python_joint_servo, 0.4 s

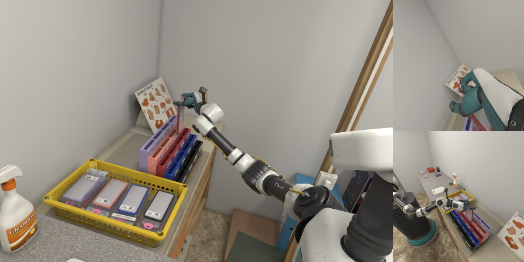R joints 40 56 69 7 -36 104, 580 -730 1212, 95 -8 -29, -1 -97 23, 40, tips 16 19 124, 21 42 64, 3 106 126, -10 38 59, -21 38 54. Torso joints 336. Base. Camera 244 379 1650, 18 -87 -45, -95 -27 13
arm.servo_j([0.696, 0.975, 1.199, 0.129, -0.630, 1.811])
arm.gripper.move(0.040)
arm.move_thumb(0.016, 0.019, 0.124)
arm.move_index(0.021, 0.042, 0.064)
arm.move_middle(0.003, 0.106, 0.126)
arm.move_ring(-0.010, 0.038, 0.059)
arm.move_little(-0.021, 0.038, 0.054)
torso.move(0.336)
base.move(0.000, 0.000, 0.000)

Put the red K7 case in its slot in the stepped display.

arm.servo_j([0.660, 0.979, 1.201, 0.124, -0.604, 1.841])
arm.gripper.move(0.025)
arm.move_thumb(0.016, 0.025, 0.124)
arm.move_middle(0.004, 0.098, 0.127)
arm.move_little(-0.021, 0.037, 0.054)
